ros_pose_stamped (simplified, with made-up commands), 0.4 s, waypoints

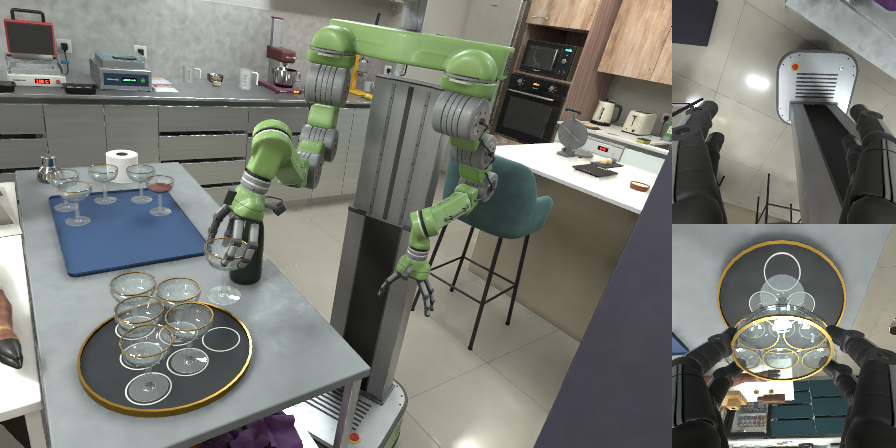R 604 -98 249, 29 -17 -94, 50 87 0, 83, tips 18 -51 147, 18 48 147, -18 45 147, -18 -50 147. L 133 188 5, 0 0 -100, 0 -100 0, 126, tips 18 74 147, 18 -74 147, -18 -74 147, -18 74 147. Base. Camera 1277 480 744, -82 -40 -42, -49 86 14
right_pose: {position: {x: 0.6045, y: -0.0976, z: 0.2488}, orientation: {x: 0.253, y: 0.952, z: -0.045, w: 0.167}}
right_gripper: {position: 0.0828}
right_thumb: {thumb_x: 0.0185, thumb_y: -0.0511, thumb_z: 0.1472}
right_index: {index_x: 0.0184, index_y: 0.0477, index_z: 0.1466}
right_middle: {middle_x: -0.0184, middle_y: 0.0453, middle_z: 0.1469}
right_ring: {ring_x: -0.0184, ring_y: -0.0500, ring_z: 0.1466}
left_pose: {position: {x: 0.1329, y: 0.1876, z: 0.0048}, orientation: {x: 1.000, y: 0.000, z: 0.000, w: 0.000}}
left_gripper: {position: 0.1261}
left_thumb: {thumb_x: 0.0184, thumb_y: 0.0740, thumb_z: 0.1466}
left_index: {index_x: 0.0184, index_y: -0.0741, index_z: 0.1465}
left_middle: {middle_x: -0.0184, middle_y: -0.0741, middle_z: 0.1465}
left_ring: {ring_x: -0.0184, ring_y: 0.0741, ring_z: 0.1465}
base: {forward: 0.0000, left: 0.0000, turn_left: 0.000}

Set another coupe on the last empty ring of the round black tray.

right_pose: {position: {x: 0.6039, y: -0.0987, z: 0.1606}, orientation: {x: 0.253, y: 0.952, z: -0.045, w: 0.167}}
right_gripper: {position: 0.0684}
right_thumb: {thumb_x: 0.0182, thumb_y: -0.0400, thumb_z: 0.1472}
right_index: {index_x: 0.0184, index_y: 0.0265, index_z: 0.1453}
right_middle: {middle_x: -0.0184, middle_y: 0.0266, middle_z: 0.1450}
right_ring: {ring_x: -0.0184, ring_y: -0.0258, ring_z: 0.1446}
left_pose: {position: {x: 0.1328, y: 0.1875, z: 0.0049}, orientation: {x: 1.000, y: 0.000, z: 0.000, w: 0.000}}
base: {forward: 0.0000, left: -0.0001, turn_left: 0.000}
